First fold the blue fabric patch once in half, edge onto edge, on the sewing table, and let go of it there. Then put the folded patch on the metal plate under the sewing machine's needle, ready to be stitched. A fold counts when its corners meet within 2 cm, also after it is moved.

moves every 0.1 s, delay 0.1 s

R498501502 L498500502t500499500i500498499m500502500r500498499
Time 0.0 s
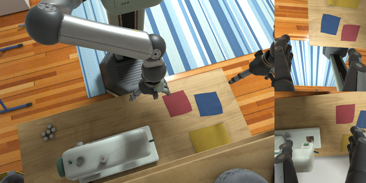C573 R516713314500600498596500527126t500425645i523574647m500574647r477574647e444619339 L620713332501600497403500474126t500576645i523426647m500426647r477426647e627627413

Lt500501498i500485493m500504500r500485493
Lt500488504i500481490m500519505r500481490
Lt500474507i500481489m500521505r500481489
Lt500472507i500483487m500521504r500483487
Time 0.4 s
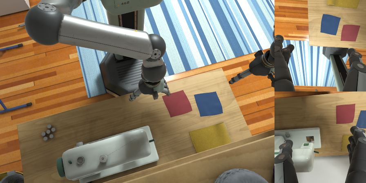C573 R516713314500600498596500527126t500425645i523574647m500574647r477574647e444619339 L620713332500600498403500474110t500568647i523410638m500440650r477410638e627627413

Lt500477505i500487490m500521503r500487490
Lt500485502m500521501
Lt500489500m500518499
Lt500491499i500499499m500513499r500499499
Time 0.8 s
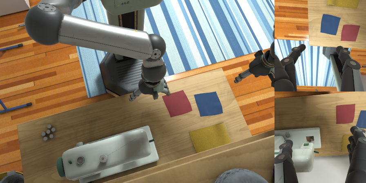C573 R516713314500600498596500527126t500425645i523574647m500574647r477574647e444619339 L620713332500600498403500474061t500544652i523396628m500466652r477396628e627627413

Lt500490498m500509498
Lt500488497m500508497
Lt500487496
Lt500487495m500506497
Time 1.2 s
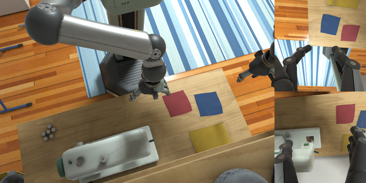C573 R516713314500600498596500527126t500425645i523574647m500574647r477574647e444619339 L620713332500600498403500474039t500532649i523397628m500475649r477397628e627627413

Lt500489496m500504498
Lt500493497m500503498
L498500503
L497500504
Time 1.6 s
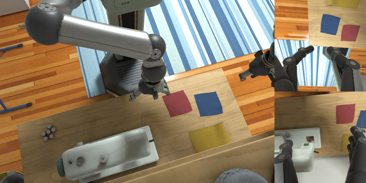C573 R516713314500600498596500527126t500425645i523574647m500574647r477574647e444619339 L620713332500600498403500474027t500524646i523396628m500478647r477396628e627627413

L497500504
hold
L498500503
hold
L498502502500498500500
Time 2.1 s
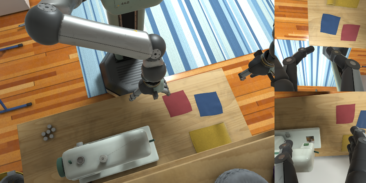C573 R516713314500600498596500527126t500425645i523574647m500574647r477574647e444619339 L619713333500600498403500474027t500523645i523396628m500479646r477396628e627627413

L495513501500482500500
L491526500500463500500
L490533499500454500500
L490535499500453500500
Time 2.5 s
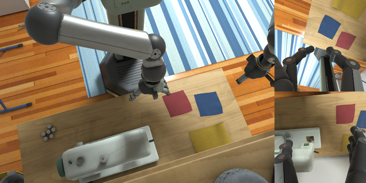C573 R516713314500600498596500527126t500425645i523574647m500574647r477574647e444619339 L617722332501600498425499434027t500523645i523396628m500479646r477396628e629633410

L490534499500453500500
L489534499500452500500e491522467
L489534499500452500500e489522466
L490533499500452500500
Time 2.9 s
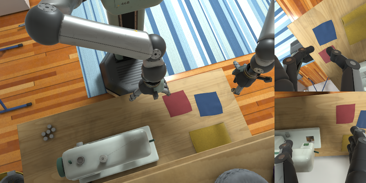C573 R516713314500600498596500527126t500425645i523574647m500574647r477574647e444619339 L613737330502600499486500401027t500523645i523396628m500479646r477396628e629642404

R498501502 L490533499500453500500
L490534499500452500500
L490534499499452500500
L490534499499452500500
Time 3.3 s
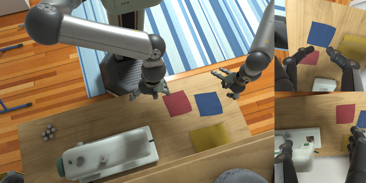C573 R516713314500600498596500527126t500425645i523574647m500574647r477574647e444619339 L609754329501600500562500421027t500523645i523396628m500479646r477396628e629652399

L490533499499452500500e486526473
L490533498500453500500
L490532499500453500500
L490532499499453500500
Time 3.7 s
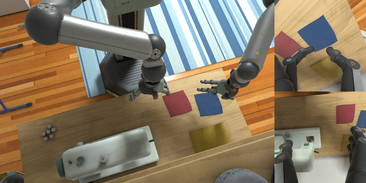C573 R516713314500600498596500527126t500425645i523574647m500574647r477574647e444619339 L605766327500600500596500473027t500523645i523396628m500479646r477396628e628663395

L493531500499462499500
L494531501500472500500
L495532501500484500500
L497532502
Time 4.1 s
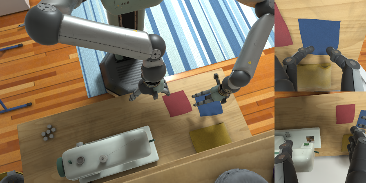C573 R516713314500600498596500527126t500425645i523574647m500574647r477574647e444619339 L603780326500600500599500516027t500523645i523396628m500479646r477396628e626673392

L499521502
L499507502
hold
hold
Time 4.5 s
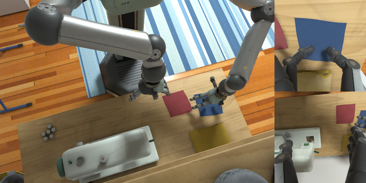C573 R516713314500600498596500527126t500425645i523574647m500574647r477574647e444619339 L603786326500600500599500516027t500523645i523396628m500479646r477396628e625676391

L500510501500499500500
L501520499500498500500
L501521500e480514480
L500515501
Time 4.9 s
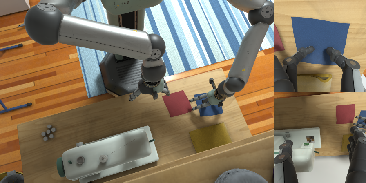C573 R516713314500600498596500527126t500425645i523574647m500574647r477574647e444619339 L603792325500600500598500518027t500523645i523396628m500479646r477396628e623679390

L499507502
hold
hold
L499503503
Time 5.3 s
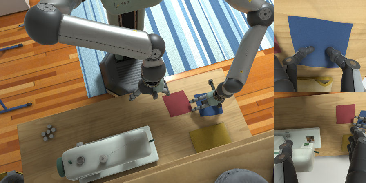C573 R516713314500600498596500527126t500425645i523574647m500574647r477574647e444619339 L603793325500600500598500518026t500523645i523396628m500479646r477396628e622679389

Lt500491500m500510501
Lt500483498m500512499
Lt500484498m500512499
Lm500511498
hold
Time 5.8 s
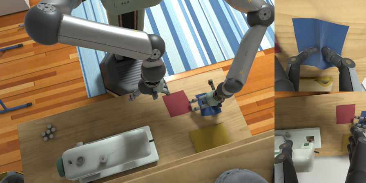C573 R516713314500600499596500527126t500425645i523574647m500574647r477574647e444619339 L603793325500600500598500518002t500509644i523396628m500490646r477396628e622679389

hold
hold
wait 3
L500495504500499501500
L500488504499499505500
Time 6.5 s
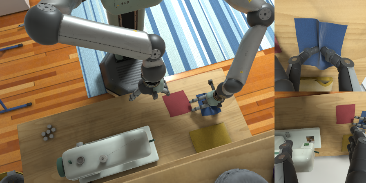C573 R516713314500600499596500527126t500425645i523574647m500574647r477574647e444619339 L603793325499600500598501519000t500509644i523396628m500491646r477396628e623679390

L501486503496495513500
L501487504493491521500
L502488505491489526500
L502488504490489527500
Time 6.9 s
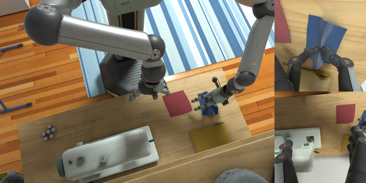C573 R516713314500600498596500527126t500425645i523574647m500574647r477574647e444619339 L603786325473596489592529528000t500509644i523396628m500491646r477396628e632680403

L502489504490489527500
L500489503490489526500
L499489503489489526500
L500489503489489524500
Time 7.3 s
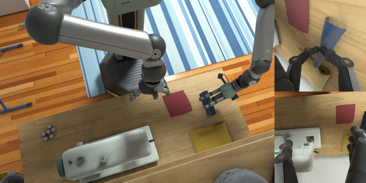C573 R516713314500600499596500527126t500425645i523574647m500574647r477574647e444619339 L604781325442575469567566533000t500509644i523396628m500491646r477396628e637685420

L500493504493493515500
L499497503497498505500
hold
hold
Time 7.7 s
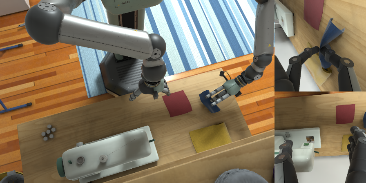C573 R516713314500600498596500527126t500425645i523574647m500574647r477574647e444619339 L604778326434564461556577532000t500509644i523396628m500491646r477396628e638688425

L497501501500500500500
L498501502
hold
hold
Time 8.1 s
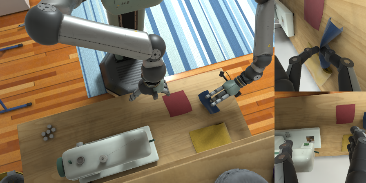C573 R516713314500600498596500527126t500425645i523574647m500574647r477574647e444619339 L604778326434564461555577532000t500509644i523396628m500491646r477396628e638688425

L504507506
L511513509
L515513512
L515511512
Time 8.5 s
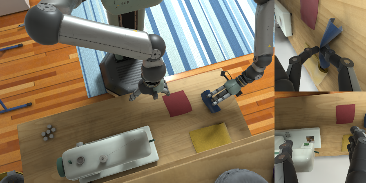C573 R516713314500600498596500527126t500425645i523574647m500574647r477574647e444619339 L609782328434564461556577532000t500509644i523396628m500491646r477396628e638689425

L515511513501500499500
L514511512502500497500
L512510510503500495500
L511511510504500494500
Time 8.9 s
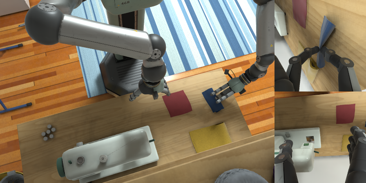C573 R516713314500600498596500527126t500425645i523574647m500574647r477574647e444619339 L616787333437568462558574534000t500509644i523396628m500491646r477396628e638689425

L510511510504500494500
L510511510504500494500
L506506506502500496500
hold
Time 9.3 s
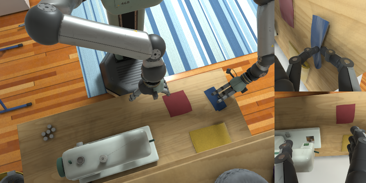C573 R516713314500600498596500527126t500425645i523574647m500574647r477574647e444619339 L621791335442574466564567538000t500509644i523396628m500491646r477396628e638689424

L498501503
hold
Lt500502501m500490501
Lm500490500
Lm500490500
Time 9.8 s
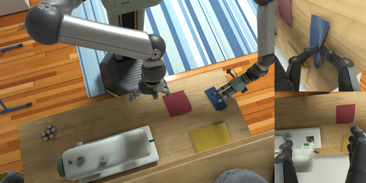C573 R516713314500600498596500527126t500425645i523574647m500574647r477574647e444619339 L620791335442574466564567538006t500510645i523396628m500486647r477396628e638689424

Lm500489500
Lt500501500m500488500
hold
hold
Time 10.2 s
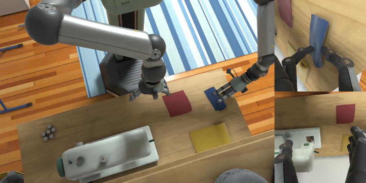C573 R516713314500600498596500527126t500425645i523574647m500574647r477574647e444619339 L620791335442574466564567538020t500511645i523396628m500473646r477396628e638689424

hold
hold
hold
L504495506
L509489509e497496484
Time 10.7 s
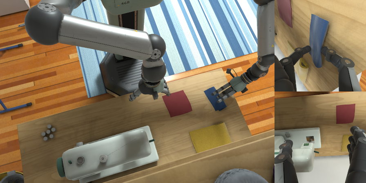C573 R516713314500600499596500527126t500425645i523574647m500574647r477574647e444619339 L621790336442574466564567538022t500511645i523396628m500471646r477396628e638688425

L507482507497503498500
L501479502494509496500
L496485501488518492500
L496493500483526488500
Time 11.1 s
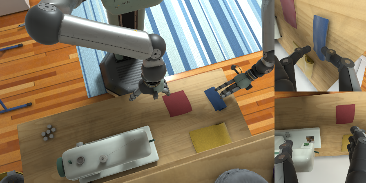C573 R516713314500600498596500527126t500425645i523574647m500574647r477574647e444619339 L623783337443574466573566521022t500511645i523396628m500471646r477396628e640682427

L496498500480529486500
L496498500479530486500
L496498501479530486500
L496498500479530485500
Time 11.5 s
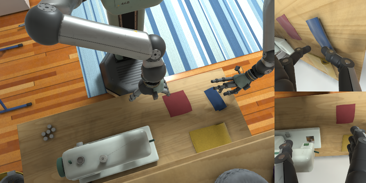C573 R516713314500600499596500527126t500425645i523574647m500574647r477574647e444619339 L622782336444576468582547468022t500511645i523396628m500471646r477396628e640679426

L496499499479530485500
L495498500480530486500
L495498500480530486500
L496499500481528487500
